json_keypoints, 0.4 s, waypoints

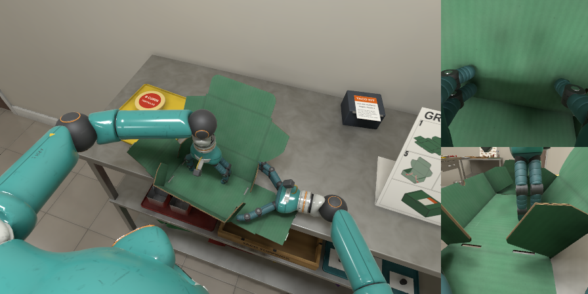R 449 -88 900, 0 99 -15, 100 1 6, 126, tips 0 -92 135, 12 93 134, -12 91 136. L 474 45 879, 6 -1 -100, -1 100 -1, 92, tips 0 56 145, 12 -53 146, -12 -53 146. Base. Camera 25 -158 1633, 58 21 -79, 34 -94 0
{"right": {"points": [449.7, -207.1, 917.9, 376.5, -89.2, 896.0, 522.4, -87.6, 904.4], "thumb": [0.0, -92.0, 134.6], "index": [11.5, 93.2, 133.9], "middle": [-11.5, 90.9, 135.9]}, "left": {"points": [467.4, 46.0, 998.5, 473.7, 100.7, 878.0, 474.4, -11.7, 879.4], "thumb": [0.0, 56.4, 145.2], "index": [11.5, -52.9, 146.0], "middle": [-11.5, -53.1, 146.1]}, "base": [0.0, 0.0, 0.000]}

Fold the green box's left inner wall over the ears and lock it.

{"right": {"points": [462.1, -212.6, 909.3, 383.3, -99.0, 884.4, 528.9, -90.2, 892.6], "thumb": [0.0, -71.5, 144.7], "index": [11.5, 77.6, 141.9], "middle": [-11.5, 73.3, 144.1]}, "left": {"points": [462.8, 47.0, 984.2, 473.3, 93.9, 863.9, 473.9, -3.7, 865.5], "thumb": [0.0, 51.1, 146.0], "index": [11.5, -53.2, 146.3], "middle": [-11.5, -53.1, 147.1]}, "base": [0.0, -0.2, 0.000]}
